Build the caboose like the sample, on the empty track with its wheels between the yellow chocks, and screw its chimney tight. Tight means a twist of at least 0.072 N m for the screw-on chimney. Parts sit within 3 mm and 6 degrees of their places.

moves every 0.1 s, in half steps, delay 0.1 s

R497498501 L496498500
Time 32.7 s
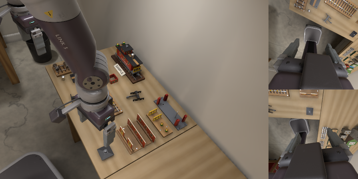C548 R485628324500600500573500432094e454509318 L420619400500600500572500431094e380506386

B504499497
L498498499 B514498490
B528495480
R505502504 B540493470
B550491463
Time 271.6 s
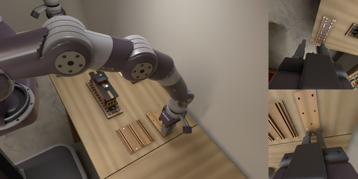C548 R552685363500600500584500555024e507578345 L421650463501600501561500421051e411526446

hold
hold
R498498499500500500476
hold
hold
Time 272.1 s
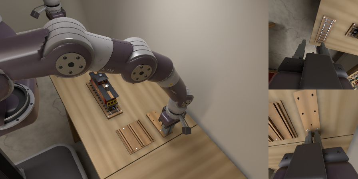C548 R552686363500600500584500555011e507580345 L421650463501600501561500421051e411526446

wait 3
R498494499
R498490499
R498486499
R496482500
R483472508
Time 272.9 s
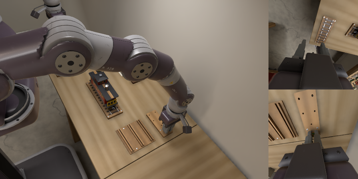C548 R552684363500600500584500555011e507578345 L421650463501600501561500421051e411526446

R469458519
R447452535
R428454546
R419456551
R419458551
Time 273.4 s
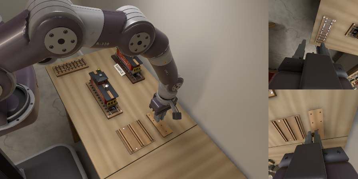C548 R539674371501600500584499555011e503564350 L421650463501600501561500421051e411526446

R419460551
R419460551
R417458552
R419458551
R419458551
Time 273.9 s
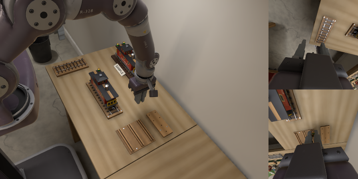C548 R518663385501600500584499555011e491549361 L421650463501600501561500421051e411526446

R419460551
R418460553
R418460553
R418462553
R418470553
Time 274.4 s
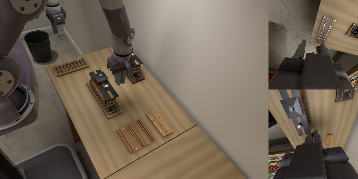C548 R496653399501600500584499555011e476538369 L421650463501600501561500421051e411526446

R415482556
R415492556
R414498557
R416506554
R431530541
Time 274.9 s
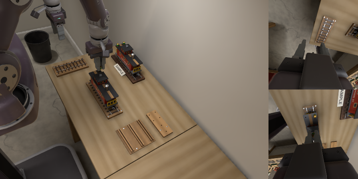C548 R473650414501600500584500555011e461535377 L421650463501600501561500421051e411526446

R451550530502502501500
R474552514
R489542504
R497524501
R498506499500500500500
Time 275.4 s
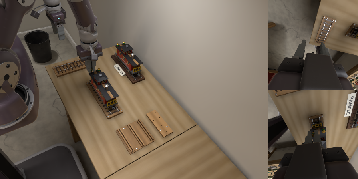C548 R464661419500600500584500554011e455544384 L421650463501600501561500421051e411526446

hold
R499498497
hold
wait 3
R502498496
hold
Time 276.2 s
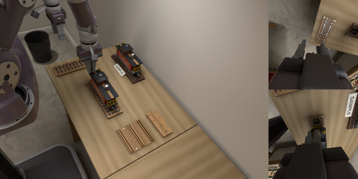C548 R464661419500600500584500554011e454545384 L421650463501600501561500421051e411526446

hold
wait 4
R500500496
R497504497
R497508497
R499506497
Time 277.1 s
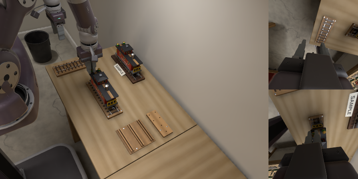C548 R464662419500600499584500554011e455546384 L421650463501600501561500421051e411526446

R499504497
R499504497
R499506497
R499506497
hold
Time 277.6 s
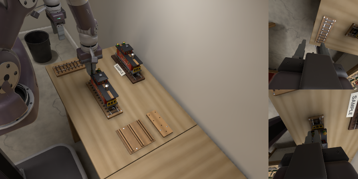C548 R464664419500600499584500554011e455547385 L421650463501600501561500421051e411526446

hold
hold
R501498498500500500510
R501498498500500500509
hold
hold
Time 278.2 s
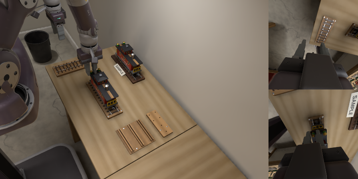C548 R464664419500600499584500554020e455548385 L421650463501600501561500421051e411526446

R499490497
R499476497
R499458493
R503442484500496500500
R511442461500488500500
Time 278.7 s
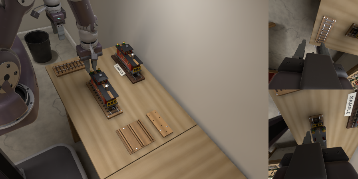C548 R464658419500600500584500554020e454544384 L421650463501600501561500421051e411526446

R521458430500480500500
R527474407500474500500
R530486397500470500500
R531490395500470500500
R529490394498470499500
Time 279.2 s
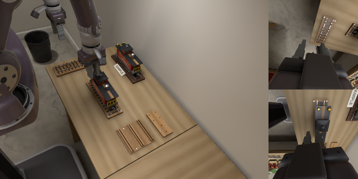C548 R471650398500600501571499571020e459531373 L421650463501600501561500421051e411526446

R529490394498470499500
R530490397498470499500
R530490397498470499500
R531492395498468499500
R529492399500470500500
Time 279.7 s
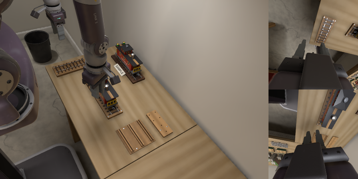C548 R479648372500600501549499587020e467524358 L421650463501600501561500421051e411526446

R526492404500472500500
R523492420498478499500
R516494441498484499500
R509498462499490502500
R506498483500494500500
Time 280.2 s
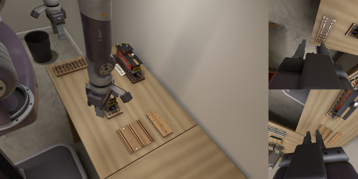C548 R486646352500600500530499595020e475521345 L421650463501600501561500421051e411526446

hold
hold
hold
hold
hold
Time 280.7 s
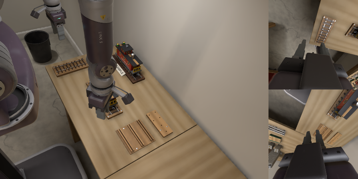C548 R486646351500600500528499596020e476521343 L421650463501600501561500421051e411526446

hold
hold
hold
hold
hold
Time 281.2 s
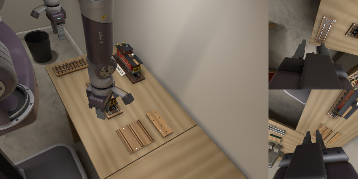C548 R486646351500600500528499596020e476521343 L421650463501600501561500421051e411526446

hold
hold
hold
hold
hold
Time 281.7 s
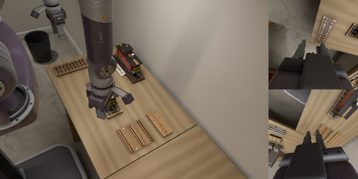C548 R486646351500600500528499596020e476521343 L421650463501600501561500421051e411526446

done
